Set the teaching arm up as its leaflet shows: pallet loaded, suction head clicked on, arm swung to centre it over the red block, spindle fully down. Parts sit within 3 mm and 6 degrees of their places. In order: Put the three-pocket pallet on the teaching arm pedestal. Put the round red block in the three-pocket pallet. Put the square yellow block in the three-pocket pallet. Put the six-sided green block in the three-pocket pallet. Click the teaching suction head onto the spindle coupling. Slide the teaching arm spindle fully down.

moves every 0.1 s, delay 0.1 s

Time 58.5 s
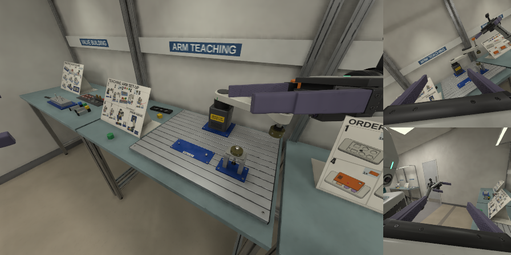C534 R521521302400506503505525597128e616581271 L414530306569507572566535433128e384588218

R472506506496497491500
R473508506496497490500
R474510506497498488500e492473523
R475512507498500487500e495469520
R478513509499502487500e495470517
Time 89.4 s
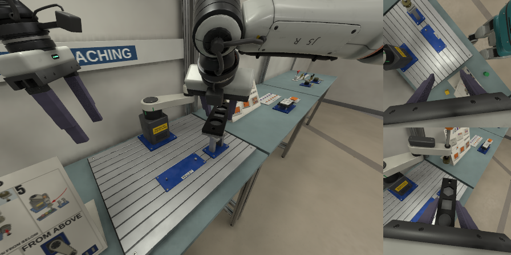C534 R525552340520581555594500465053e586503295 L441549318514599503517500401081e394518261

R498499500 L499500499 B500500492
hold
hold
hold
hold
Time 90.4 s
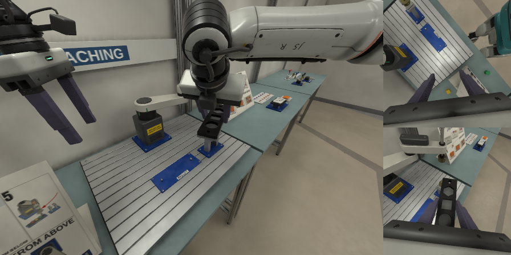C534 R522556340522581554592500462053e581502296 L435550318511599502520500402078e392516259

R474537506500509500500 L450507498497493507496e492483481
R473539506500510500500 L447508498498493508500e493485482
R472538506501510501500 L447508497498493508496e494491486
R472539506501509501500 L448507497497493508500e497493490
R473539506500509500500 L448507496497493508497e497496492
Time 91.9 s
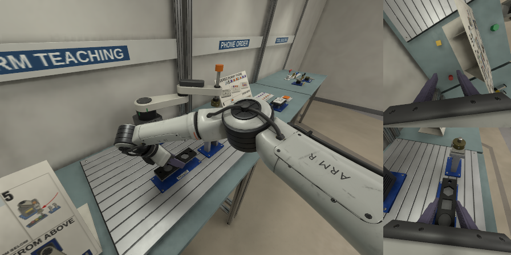C534 R489614348542581541570500428053e530537302 L362566294487599495539500408061e372519225

L472511468499502500500
L477510473499502500500
L483507481
L489504488
L495501495500500500500
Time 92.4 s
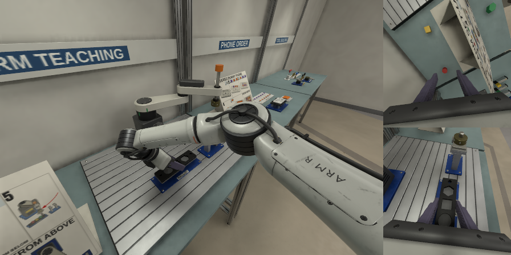C534 R489616348542581541570500428053e530538302 L348572279487599495536500407061e368527211

L499500499
hold
hold
hold
R500501500500501500500
R500503500
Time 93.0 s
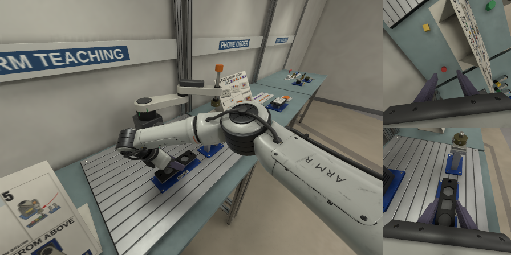C534 R489616348542581541570500428053e529538302 L347573278487599495536500407061e368527210

R500505500
R501506500
R501508500
R500509500
R500508500
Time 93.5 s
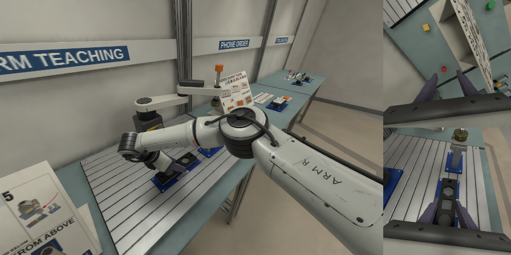C534 R489620348543581541569500428053e529540302 L347573278487599495536500407061e368527210

R500506500
R500504500
R500503500
hold
hold
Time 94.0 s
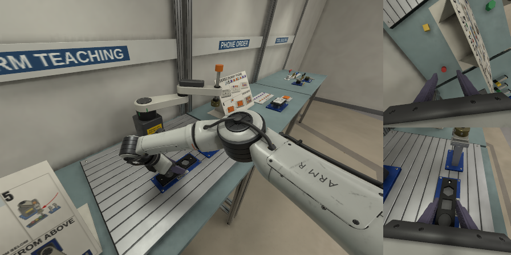C534 R489623349543581541569500428053e528542301 L347573278487599495536500407061e368527210

R500500500500500500510 L498504500500500499500
R500500500500500500513 L495510500501499497500
L490518500503498495500
L486526500504497493500
R500499500 L483534500504497490500
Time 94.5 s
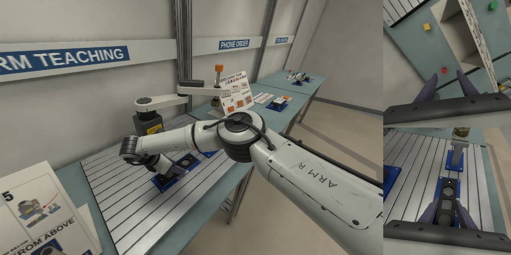C534 R489623349543581541569500428057e528542301 L344578278493600498538501407061e367529209

R500497500 L480539501505496489500
R500493500 L478541501506496489500
R500487500500501500505 L479541501506496489500
R500478500 L480540501506496490500
R500473500499500500503 L482538502505496492500
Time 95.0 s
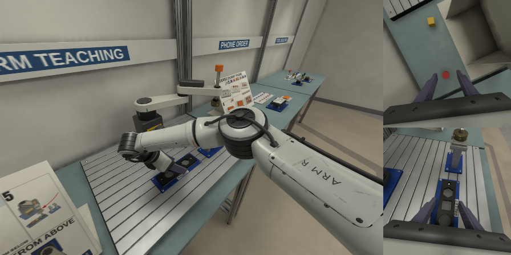C534 R489618349543581541569500427071e529540302 L333600278514599507545500411061e367533212

R500473500 L487533501504497494500
R500476500500500500500 L492527501503499496500
R500482500 L495519501
R500489500 L498511501
R500495500 L500505500
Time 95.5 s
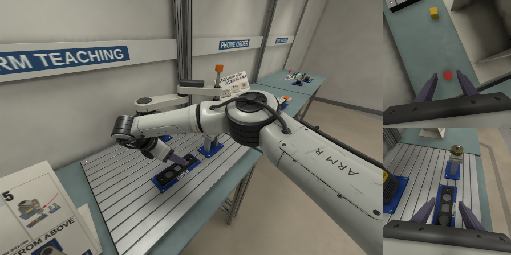C534 R489606349542581541569500428074e531533302 L328615278523597512547500412061e368539221

L500501500500499500500
hold
hold
hold
R501499500499499500500 L500503500500500500497
R502498500498497501503 L500506499500500500495
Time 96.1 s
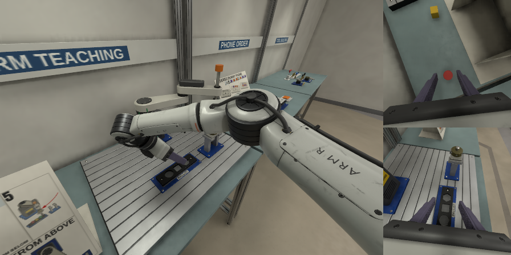C534 R489605349543581540569500428074e531532302 L327616279523597513548500412061e368539221

R503496500497495503500 L500510499
R505494500496492503500 L500513499
R506491500494490504500 L500515500500500500496
R506490499492488505504 L499517500500500500494
R507489499492488505500 L500515500
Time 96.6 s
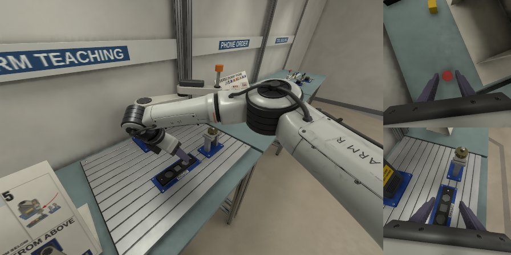C534 R492602348532586539579499438079e540528305 L327622278523597512548500412050e368541222

R507490499493488505500 L500511500
R506491499494489504500 L500506500
R505492499495491503500 L500504500
R504495499496494502500
R502497499497497502500
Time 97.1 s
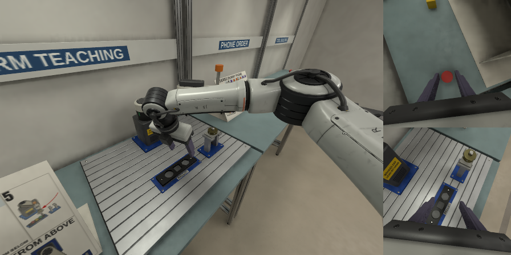C534 R495597348517592534590499455078e555524307 L327627278523597512548500412050e368544224

hold
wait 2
L500500500500500500460
L500500500500500500460
L500500500500500500460e500496501
hold
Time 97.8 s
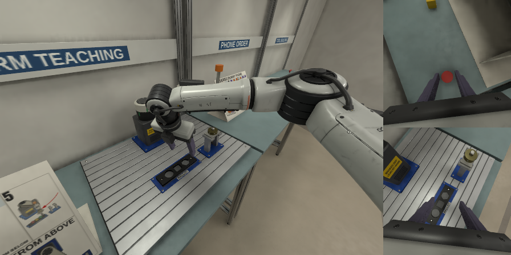C534 R495596348516593532590500457078e557524307 L327627278523597513548500412050e368544223

L500499500500500500460
L500500500500500500490
R501499500500499501500 L500498500500500500490
R501498500499497502500 L500493500500500500490
R503495500498495504500 L501485500
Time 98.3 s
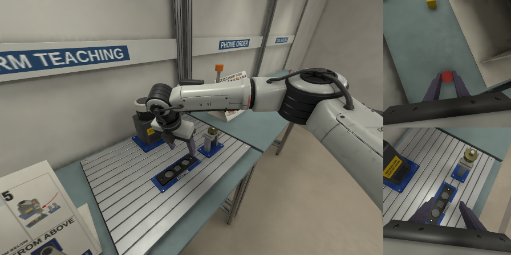C534 R495596348515593532590500457078e558524307 L327626278523597513548500412034e369542224

R505492500498493507500 L502477502
R506490499497491509500 L507473507
R507488499495489511500 L515474514
R508487499495488512500 L523480522
R509487499496487512500 L530487529
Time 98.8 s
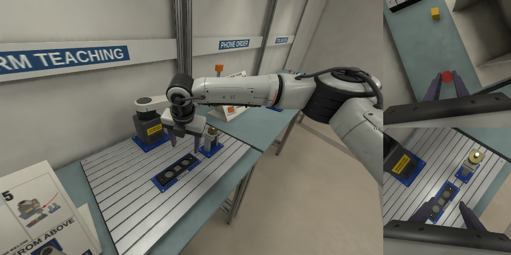C534 R498591347497596529595511471078e572524307 L331615282522597513548500412034e368538220

R508487499498488512500 L535491535
R508487500499488513500 L537494537
R508486500500488513500 L538495537
R509486500501489514500 L538494537e505493520
R509487500503489514500 L538494537e507491522
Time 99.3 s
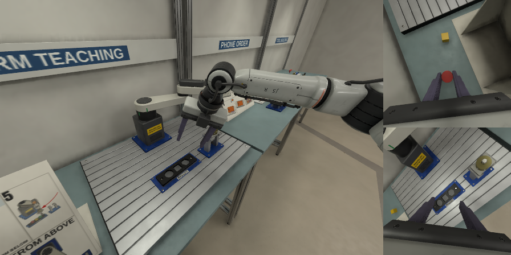C534 R502584347469592522594534493078e592529302 L350610299522597512548500412034e369535225

R509487501504489513500 L539494537
R509487502505490513500 L538495537
R510487502507490513500 L537495537
R511488502508490512500 L538494537
R511489503509491512500 L538494537
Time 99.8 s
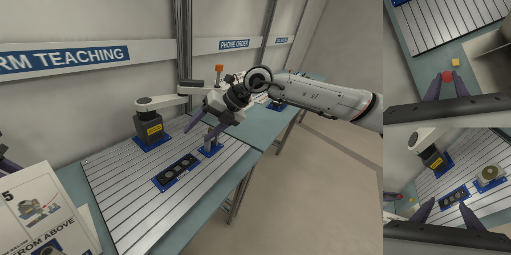C534 R508577347442579521582555515078e609536293 L371607320523597512548500412034e374531239

R511490504510491511500 L538495536
R511491504512492510500 L539495534
R511492504513493510500 L541495530501498500500e519493526
R512493504513493509500 L544495526501496500500
R512495506514494508500 L547495522500494500500
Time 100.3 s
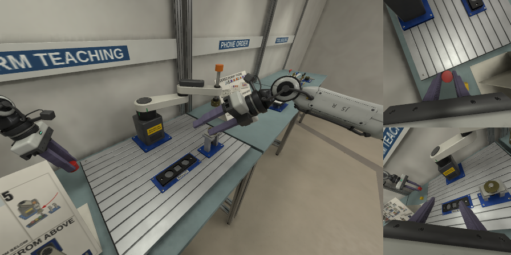C534 R514571349425561525565564540078e620542283 L393604338523597513549500413034e385529255

R512497507515495507500 L548496518500494500500
R513499507516496507500 L549497515501493500500
R513501507517496506500 L550497512501492500500
R513504508517498505500 L550498508500492500500
R513506510517499504500 L550501502500492499500
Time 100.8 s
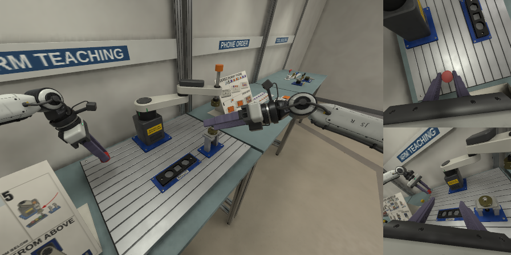C534 R521570353415542532552556564078e627548274 L420602347520597516560501420034e393526264

R512508510517500504500 L551504497500491499500e514488508
R513509511517502503500 L551505494500491500500
R513512512517503502500 L552505493500491500500
R513514513517504502500 L552505492500490499500
R513517514517506501500 L551505492500490499500
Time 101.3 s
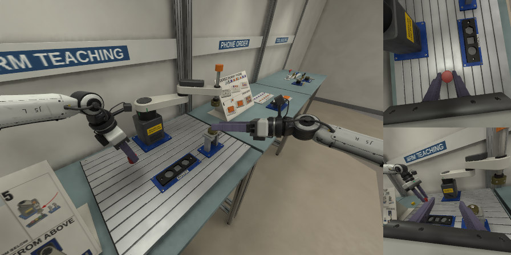C534 R528574359414524545551537578078e630553268 L448604346517597519572501431034e402520269

R513519515517508500500 L551505492500490500500
R513520515516509500500e496530489 L548507493500491500500
R513522515514510499500e492535488 L543510494500492500500
R513521514513511498500e489538487 L532513495500494499500
R512520512511510497500e487537486 L520516497500497499500
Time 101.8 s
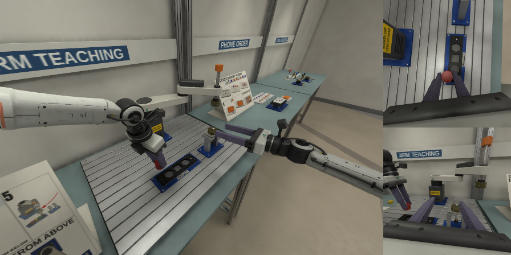C534 R535585367422508562562513577078e628569262 L474608341514597522583500445034e418516275

R509516510509508497500e487531489 L510515498500498499500
R505510507506506498500 L504511499
R503506504503504499500 L501507500
L500503500
hold
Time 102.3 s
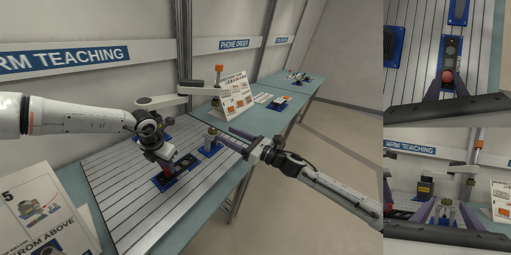C534 R540592371431502572572500569078e622583257 L480615340514597522585500448034e422518278

hold
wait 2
L500501500500500501500
L500503500
L500505500
L500507500
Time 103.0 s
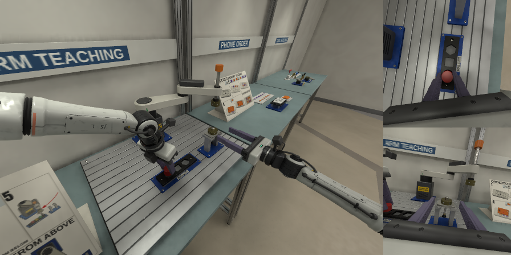C534 R540592371431502573573500569078e622583257 L480616340513597522585500448034e423518278

L500508500
L500507500
L500505500
L500503500
hold
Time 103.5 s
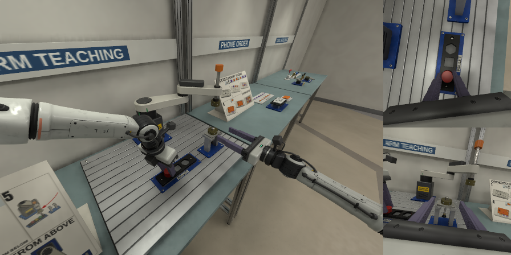C534 R540592371431502573573500569078e622583257 L480619340513597522585500448034e423520279

hold
L500500500500500500510
L500500500500500500506
hold
hold
hold
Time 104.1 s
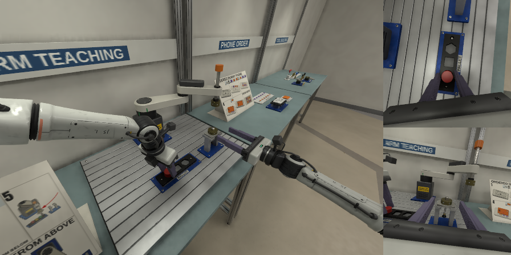C534 R540592371431502573573500569078e622583257 L480619340513597522585500448044e423520279

hold
L500500500500500500503
hold
hold
L500497500
L500492500500500500503
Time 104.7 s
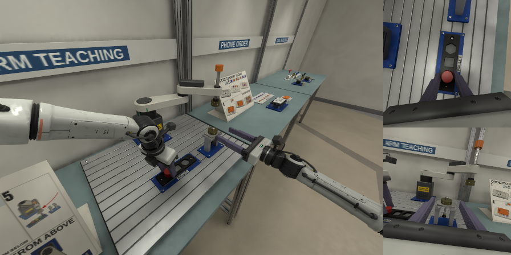C534 R540592371431502573573500569078e622583257 L480619340513597522585500448043e423520279

L498483499
L495475498500501500505e494484493
L488473497500502500500
L479476498499503500500
L467484500499505500500
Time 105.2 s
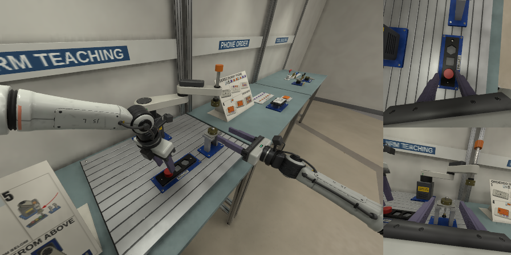C534 R540592371431502573573500569078e622583257 L477610340513597522585501447051e420515276

L457492503499507500500
L451497505499508500500
L448500506499508500503
L447501507500509501500
L447501507500509501500
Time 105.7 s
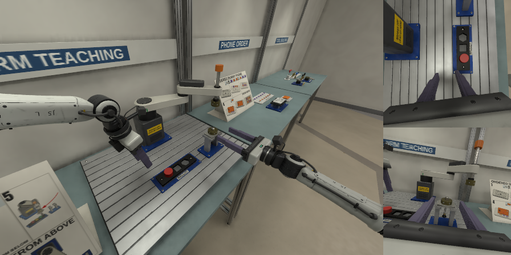C534 R540592371431502573573500569078e622583257 L454605342516597519577500436051e404517269

L448502505499509501500e483511490
L448502503499509501500e485509490
L448501499500508501500e484509489
L448501495500508501500e483509487
L448502492500509501500e485508488
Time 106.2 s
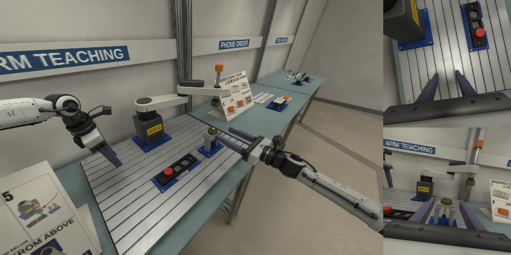C534 R540592371431502573573500569078e622583257 L425605344518597516565500424054e393523263

L448502490500508501500
L450503486499508500500
L453503482500507500504
L459504475501506499500
L465504469501505498508
